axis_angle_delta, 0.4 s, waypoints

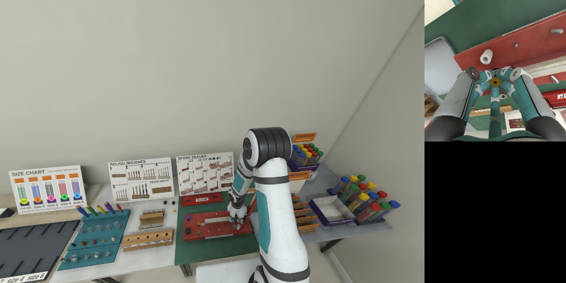R 422 -17 88, 0 -10 -100, 97 26 -2, 19, tips 0 -17 147, 16 -5 146, 10 15 146, -11 14 146, -16 -5 146. Base. Camera 29 177 958, 80 -9 -60, -11 -99 0

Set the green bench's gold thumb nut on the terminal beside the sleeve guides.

position: 0.0 0.0 -0.6; rotation: -1.00 -0.02 0.00 1.8; gripper: 0.4; thumb: 0.0 1.3 -0.7; index: -1.7 0.7 -1.1; middle: -0.9 -1.6 -1.0; ring: 0.8 -1.6 -1.0; little: 1.5 0.5 -0.9
base: 0.0 0.0 0.0
